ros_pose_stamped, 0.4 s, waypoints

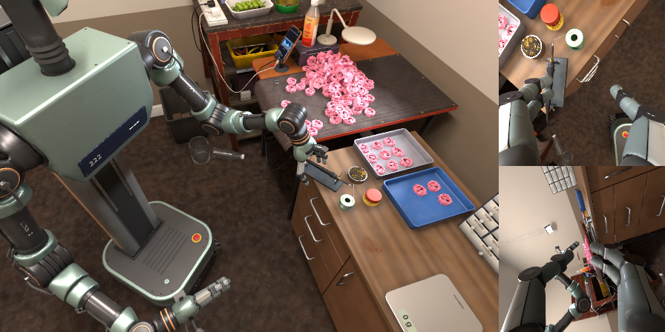R 488 -111 754, 47 88 -5, -26 8 -96, 24, tips 0 -21 146, 12 20 147, -12 20 147. L 576 340 813, 41 9 -91, -15 -98 -16, 86, tips 0 52 145, 12 -51 147, -12 -51 147. Camera 671 -288 1605, -30 54 -79, 88 47 -1
right_pose: {position: {x: 0.4883, y: -0.1112, z: 0.7541}, orientation: {x: -0.675, y: 0.267, z: -0.076, w: 0.684}}
right_gripper: {position: 0.0238}
right_thumb: {thumb_x: 0.0000, thumb_y: -0.0207, thumb_z: 0.1455}
right_index: {index_x: 0.0115, index_y: 0.0200, index_z: 0.1467}
right_middle: {middle_x: -0.0115, middle_y: 0.0204, middle_z: 0.1466}
left_pose: {position: {x: 0.5763, y: 0.3400, z: 0.8130}, orientation: {x: -0.972, y: 0.090, z: -0.206, w: 0.063}}
left_gripper: {position: 0.0857}
left_thumb: {thumb_x: 0.0000, thumb_y: 0.0522, thumb_z: 0.1455}
left_index: {index_x: 0.0115, index_y: -0.0507, index_z: 0.1467}
left_middle: {middle_x: -0.0115, middle_y: -0.0506, middle_z: 0.1466}

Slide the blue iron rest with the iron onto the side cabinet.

finished: true
